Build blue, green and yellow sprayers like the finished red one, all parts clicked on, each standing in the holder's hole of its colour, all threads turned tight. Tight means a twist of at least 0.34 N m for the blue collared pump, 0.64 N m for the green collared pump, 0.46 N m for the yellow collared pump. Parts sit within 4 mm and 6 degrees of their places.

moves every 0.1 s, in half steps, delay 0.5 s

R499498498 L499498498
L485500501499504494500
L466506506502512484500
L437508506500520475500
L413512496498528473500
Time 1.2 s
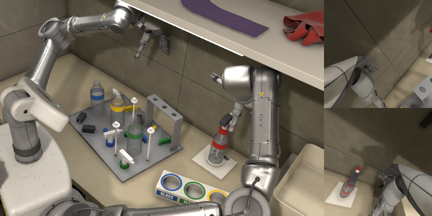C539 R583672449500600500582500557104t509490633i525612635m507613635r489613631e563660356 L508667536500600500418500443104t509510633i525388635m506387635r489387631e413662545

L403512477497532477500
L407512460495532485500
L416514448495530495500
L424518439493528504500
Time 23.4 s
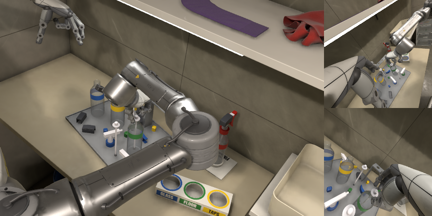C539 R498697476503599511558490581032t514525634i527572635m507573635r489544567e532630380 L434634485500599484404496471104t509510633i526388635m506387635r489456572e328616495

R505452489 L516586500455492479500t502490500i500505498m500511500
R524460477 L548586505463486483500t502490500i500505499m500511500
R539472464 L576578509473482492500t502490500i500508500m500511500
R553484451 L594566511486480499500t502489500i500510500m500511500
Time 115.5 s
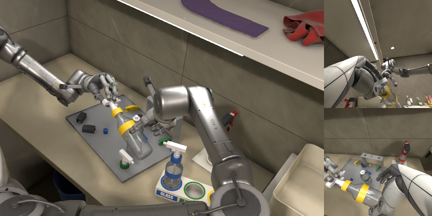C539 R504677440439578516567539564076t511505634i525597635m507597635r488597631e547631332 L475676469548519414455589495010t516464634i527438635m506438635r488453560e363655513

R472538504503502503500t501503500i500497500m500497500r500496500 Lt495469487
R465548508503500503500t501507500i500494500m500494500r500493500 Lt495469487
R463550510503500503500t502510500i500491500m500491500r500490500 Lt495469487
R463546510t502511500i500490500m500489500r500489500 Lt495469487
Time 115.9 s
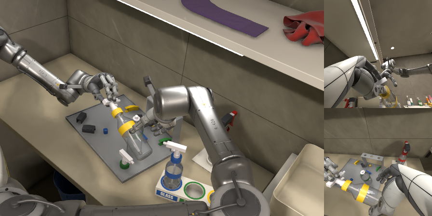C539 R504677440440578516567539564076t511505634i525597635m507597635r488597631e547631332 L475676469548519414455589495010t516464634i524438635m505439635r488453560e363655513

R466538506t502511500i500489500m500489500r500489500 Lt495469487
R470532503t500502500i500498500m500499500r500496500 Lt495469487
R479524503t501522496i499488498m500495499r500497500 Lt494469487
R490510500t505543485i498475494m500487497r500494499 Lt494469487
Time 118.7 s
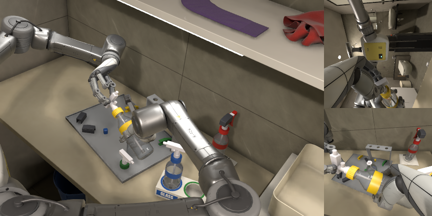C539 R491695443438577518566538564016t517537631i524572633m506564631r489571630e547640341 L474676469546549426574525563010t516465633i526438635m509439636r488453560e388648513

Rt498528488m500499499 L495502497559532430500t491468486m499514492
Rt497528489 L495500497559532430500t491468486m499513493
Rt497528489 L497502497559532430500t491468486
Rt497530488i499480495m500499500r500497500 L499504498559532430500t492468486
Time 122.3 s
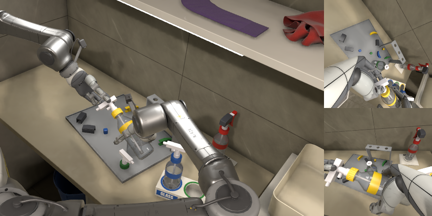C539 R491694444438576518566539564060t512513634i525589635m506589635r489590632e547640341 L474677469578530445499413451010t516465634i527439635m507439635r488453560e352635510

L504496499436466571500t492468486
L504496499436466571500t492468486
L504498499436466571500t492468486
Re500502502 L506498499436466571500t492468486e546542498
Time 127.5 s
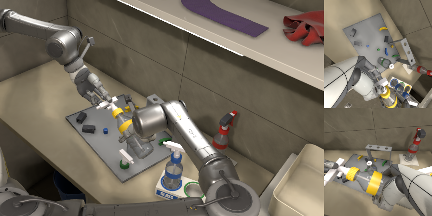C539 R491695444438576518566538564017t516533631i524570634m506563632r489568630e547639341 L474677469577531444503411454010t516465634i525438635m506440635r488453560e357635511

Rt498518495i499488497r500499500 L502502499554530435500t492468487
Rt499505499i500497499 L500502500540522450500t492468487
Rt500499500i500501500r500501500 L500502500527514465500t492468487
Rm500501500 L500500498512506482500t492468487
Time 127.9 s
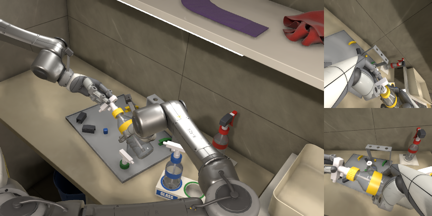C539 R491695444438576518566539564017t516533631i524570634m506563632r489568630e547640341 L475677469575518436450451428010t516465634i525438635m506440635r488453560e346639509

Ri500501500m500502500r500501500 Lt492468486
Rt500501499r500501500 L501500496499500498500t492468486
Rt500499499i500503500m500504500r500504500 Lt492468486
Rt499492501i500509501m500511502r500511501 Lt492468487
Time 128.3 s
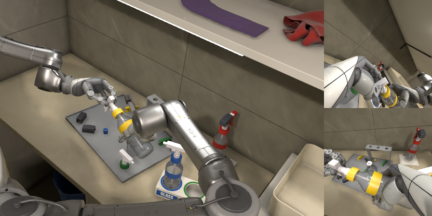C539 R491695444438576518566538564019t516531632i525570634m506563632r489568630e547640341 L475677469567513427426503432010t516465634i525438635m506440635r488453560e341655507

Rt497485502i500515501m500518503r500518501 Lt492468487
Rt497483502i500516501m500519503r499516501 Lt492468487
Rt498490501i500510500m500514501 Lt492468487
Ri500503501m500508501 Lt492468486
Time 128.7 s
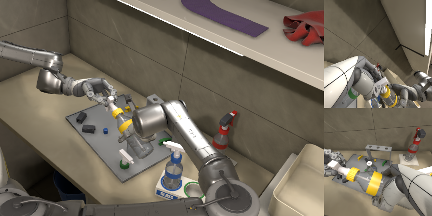C539 R491695444438576518566539564023t515529632i525572634m506564632r489570630e547640341 L475677469567512426426509434010t516465634i525438635m506440635r488453560e340660506

Ri500499500 Lt492468486
R499500498 L499496498491496510500t492468486
R499502498 L499496498477488528500t492468487
L497498495461478544500t492468487e514430509
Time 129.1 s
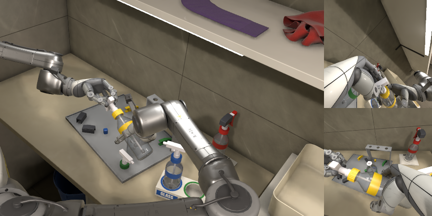C539 R491695444438576518566539564056t513514633i525588635m506584635r489588631e547640341 L475677469567512427426509434010t516465634i525438635m506440635r488453560e340660506

L496498493447468560500t491468487
L496498493441466570500t491468486
L496496493440466574500t492468486e542440512
L498496491440466574500t492468486
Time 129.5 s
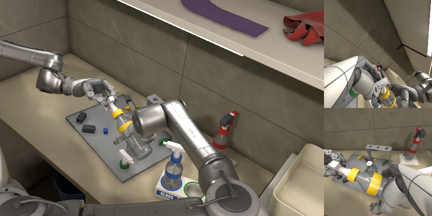C539 R491695444438576518566539564060t512512634i525589635m506589635r488589631e547640341 L475677469568512427427502432010t516465634i525438635m506440635r488453560e340659507

L498496491438466574500t492468486
L500494492436466571500t492468486
L500492492436466571500t492468486e581494515
L501492494438466572500t492468486e583498513
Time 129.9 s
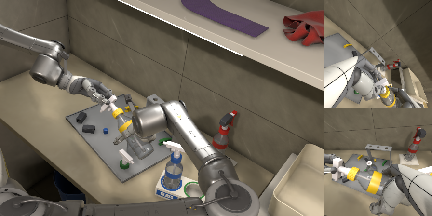C539 R491695444438576518566539564060t512512634i525589635m506589635r488589631e547640342 L475677469577518439455446428010t516465634i525438635m506440635r488453560e344643508

Rt500501500m500499500 L503492495438464572500t492468486e582500511
Rt501504501i500496501m500496500r500496500 L503494495438464572500t492468486
Rt501508501i500493501m500493500r500493500 L505494497439466570500t492468486
Rt502510500i500490500m500490500r500490500 L504496499448472558500t492468486
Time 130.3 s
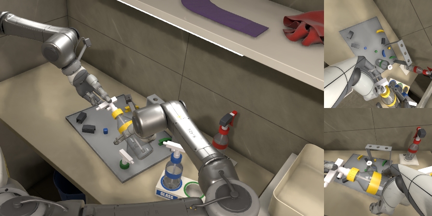C539 R491695444438576518566539564060t512512634i525589635m506589635r488589631e547640342 L474678468578534447511410459010t516465634i525439635m506440635r488453560e355638511

Rt502511500i500489500m500489500r500489500 L504498499461478542500t492468486
Rt502511500i500493500m500489500r500489500 L502498499478486526500t491468486
Rt501505500i500494500m500495500r500495500 L501498496489494510500t491468486
Rt500497500i500500499m501495500r500496500 L499500496506504493500t491468486
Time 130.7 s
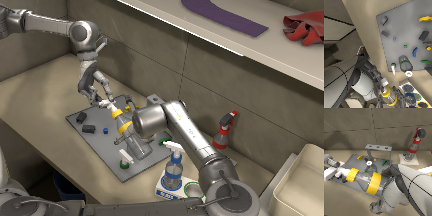C539 R491695444438576518566539564056t513515634i525587636m506587636r488587631e547640342 L473677468569550447563423509010t516465634i525439635m506440635r488453560e371637513

Rm501495500r500501500 L499502498520512476500t491468486i497516493
Rm500494500r500501500 L499500498534520459500t491468486
Rm500494500 L498502500548526443500t491468486
Rt500503499m500499499 L496502499556530435500t491468486
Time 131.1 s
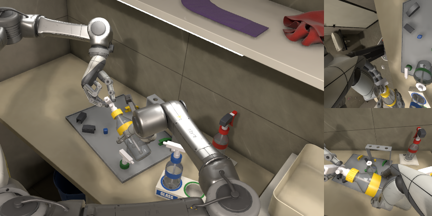C539 R491695444438576518566539564033t515526634i525577636m506574636r488574631e547640341 L474677468561555443578449535010t516465634i525439635m506440635r488453560e380641513

Rt503527493i499487497m500494497r500497499 L496500499559532433500t491468486e435488495
Rt506547481i498475492m499488494r500494498 L498500500553532438500t491468486
Rt507552471i497469488m499483492r500492498 L500500500548528445500t491468486
Rt506546474i497470488 L500502500539522454500t491468486
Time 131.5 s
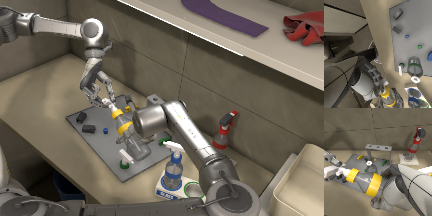C539 R491695444438576518566539564034t514523634i525577635m507568636r488574631e547640341 L474677468567551446568428516010t516465634i525439635m506440635r488453560e377640513

Rt505543476i498471489m499486494r500494499 L499500498534518461500t491468486
Rt505542477 L499500498531516464500t491468487
Rt505543476m500488495 L499500498531516464500t491468487e469502493
Rt505544476i494474491m500490496r500495499 L498502500528516467500t491468486
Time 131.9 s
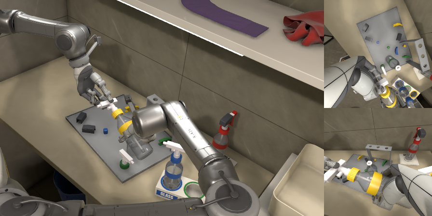C539 R491695444438576518566539564017t516535631i525572633m506564633r488571630e547640341 L474677468575539447526408471010t516465634i525438635m506440635r488453560e364637513

Rt505544476 L500502500525514473500t491468486
Rt505544475 L500502498517508481500t491468486
Rt505544476i493473490 L500502498508504492500t491468486
Rt505544475 Lt491468486
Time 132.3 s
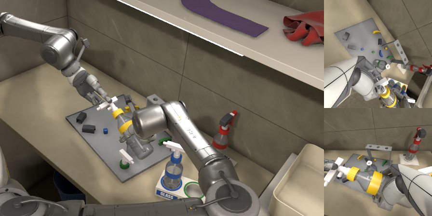C539 R491695444438576518566539564013t516536631i529570632m505560632r489570630e547640341 L475677468578529445494415447010t516465634i525438635m506440635r488453560e355638511

Rt505544476 L499500498t491468486
Rt504544476r500495499 Lt491468486
Rt504544476i496472489 L499498498506502493500t491468486
Rt504544476 L500500498514508483500t491468486
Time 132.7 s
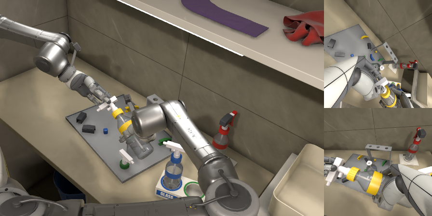C539 R491695444438577518566538564014t516536631i528570633m506561632r489570630e547640342 L475677468578524442476427436010t516465634i525438635m506440635r488453560e349639510

R500500498t504543476r501495499 L500500498522512474500t491468486
Rt504543477i501473490m500493498r500495499 L499500498525514471500t491469486i498519492
Rt503543477 L499500498523514470500t491469487
Rt503542477 L499498498520512474500t491469487i497519492
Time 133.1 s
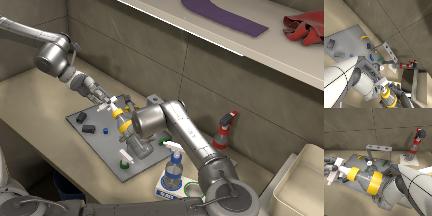C539 R491695444438577518566538565014t516536631i525570633m505560632r488569629e547640342 L475677468578525442475427436010t516465634i525437635m506440635r488453560e349639510

Rt503543477 L499498498514508483500t491469487i496518493
Rt502543477 L499498496508504492500t491469487
Rt502543477r500495499 Lt491469487i496520492m500512494
Rt502543477 Lt491469487
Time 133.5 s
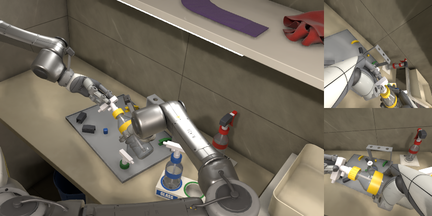C539 R491695444438577518566537565012t517536630i520569632m505559632r489567629e547640341 L475677469576520439458444429010t516465633i526437636m506440635r488453560e346641509

Rt502541479 Lt491469487
Rt500521492i501488497m500497499r500498500 Lt491472489i498518493m499510495
Rt500500499i500499500m500501500r500501500 Lt492474490i499517494m499509496
Rt500500499i500501500 Lt492476491i499516494m499508496
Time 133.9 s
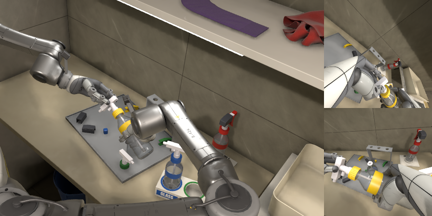C539 R491695444439577519566536566012t517536631i520569632m505559632r489567629e547640342 L475677469575518437450453427010t516465633i526436636m506440635r488453560e344643509

Rt500501500i499501500r500501500 Lt492477491i498514494
Rt500502500i499502500m500502500r500501500 Lt492478492i497513495
Rt500502500i499502500m500502500r500501500 Lt493478493i498512496
Rt500498500i500506501m500507501r500506500 Lt493479493m499508496
Rt498491501i501513502m500516502r500513501 Lt493479493
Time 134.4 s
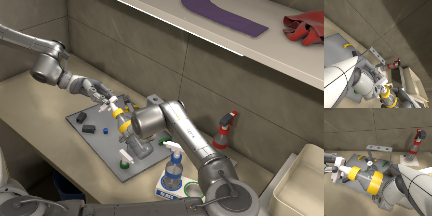C539 R491695444439577519566537565014t516534631i521570632m505559632r489567629e547640342 L475677469575518437450454427010t516465634i525436636m507440635r488453560e344643508

Rt497484502i501517502m501517502r500518501 Lt493479492i497510496
Rt497483502i502517502m501518502r500517501 Lt493479492
Rt498486501i503515501m501518501r500512501 Lt493479492
Rt498490501i502512501m500515501r500508501 Lt493479492
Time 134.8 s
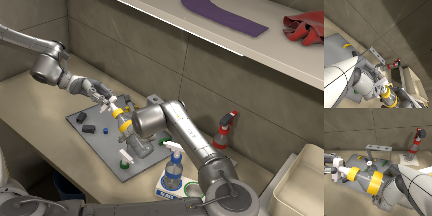C539 R491695444438576518566538564019t516531631i520571632m505561632r489570629e547640342 L475677468575518437449454427011t516465634i526437635m507439635r488453560e344643508

Ri502506500 Lt493479493
Rm500504500 Lt493479493
Ri501499500 Lt493479493
Ri501498500 Lt493479492
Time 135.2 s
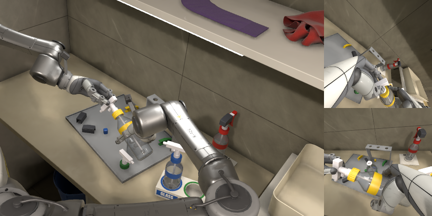C539 R491695444438576518566539564051t513517633i521589635m506579634r489588631e547640342 L475677468575518436449454427011t516466634i526438635m507439635r488453560e344643508

R508488494i501497500 Lt493479493
R521472490i500497500 Lt493479493
R536454488i500497500 Lt493479493
R547440484 Lt493479493
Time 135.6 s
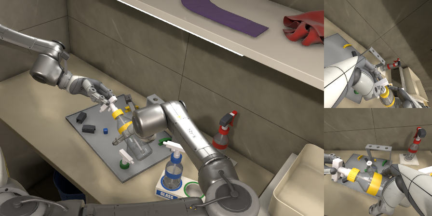C539 R491695444438576518566539564074t511507634i524600635m506594635r489595632e547640342 L475677469575518437449454427011t516466634i526438635m507439635r488453560e344643508

R550434481 Lt493479493
R550434481 Lt493479493
R538434470 L508498485501504496500t493478492
R521432452 L522496468500508492500t493478492e534524512
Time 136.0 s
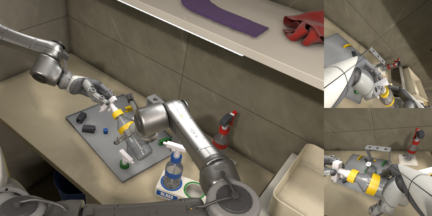C539 R493693443438576518566539564073t511507634i525597635m506594635r489596632e547639340 L475677469575518436449454427011t516466634i526438635m507439635r488453560e344643508

R503434435 L541494448501514488500t493478492
R487436423 L561490432503518486500t493478492
R474440416 L575486425507518487500t493479492
R467442414 L581484426509516490500t493479492
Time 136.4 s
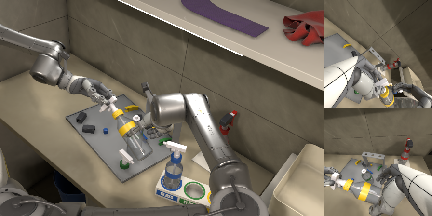C539 R503680440438576518566539564072t511507634i525595635m506594635r489596632e547634332 L475677468575518436449454427011t516466634i525438635m507439635r488453560e344643508

R463446413e476466427 L584482429510514492500t493479492e622528506
R459448412 L589480434513512495500t493479493e627512501
R458452414 L592480439519512498500t493479493e629496493
R457456418 L593480444522510501500t493479493e628476487
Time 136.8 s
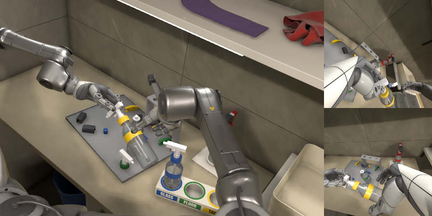C539 R505666428438576519567538564072t511507634i525595635m506594635r489596632e546627319 L483676459570513430439459432011t516466634i525438635m507439635r488453560e355651511

R464464434 L595482446528508504500t493478492m500507497
R472474454 L598480449534506506500t493478492
R483486476 L601482456539506509500t493478492
R492494490 L602486460544506512500t493479492
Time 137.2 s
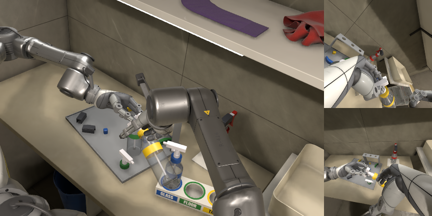C539 R498655410438576519567538564072t511507634i525595635m506594635r489596632e541619302 L501673444562515423429468437011t516466634i525438635m507439635r488453560e380658513

L603488462552506516500t493479492
L605488463557506519500t493479492
L604492467562506523500t493479493
L603500473564506527500t493479493
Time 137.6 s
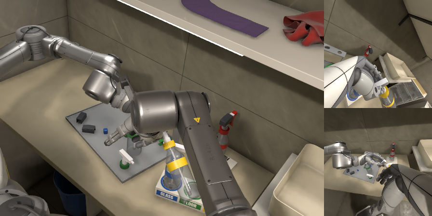C539 R491647396438576519567538564072t511507634i525595635m506594635r489596632e534616290 L521670432556531423425479437011t516466634i525438635m508439635r488453560e407651508

L601506480563506529500t493479493
L597512488559504530500t493479493
L579514494547502527500t493479493
L554514498530498519500t493479493
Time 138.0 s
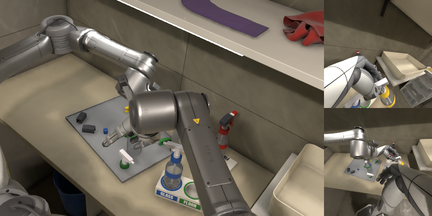C539 R490647395438576518566539564072t511507634i525595635m506594635r489596632e534615289 L543670424546562437423493437011t516465633i526438635m508439635r488453560e433633494

L528508504516498510500t493479493
R493498503 Lt493479493
Lt493479493
L495496503t493479493
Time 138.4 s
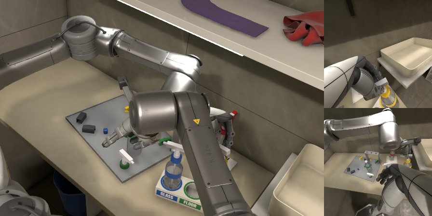C539 R490647395438576518566539564072t511507634i525595635m506594635r489596632e534615289 L565673420527592470420504441011t516465634i526438635m508439635r488453560e456622466

Lt493479493
Lt493479493
Lt493479493
Lt493479493
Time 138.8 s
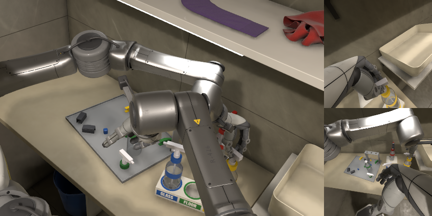C539 R490647395438576518566539564072t511507634i525595635m506594635r489596632e534615289 L573676420517597483419504441011t516465634i526438635m508439635r488453560e463623451

Lt493479493i499509497
R493498503 L495496505t493479492
R493498504 L493496504t493479492
Lt493479492
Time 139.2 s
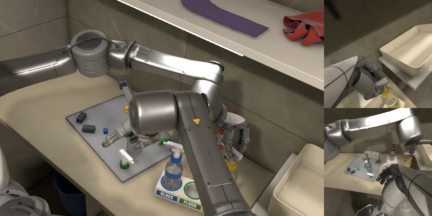C539 R490647395438576518566539564072t511507634i525595635m506594635r489596632e534615289 L573676420517597484419504441011t516465634i526438635m508439635r488453560e463623451

L495498503t493480492
Lt493480493m498509496
Lt493480493
Lt493480493
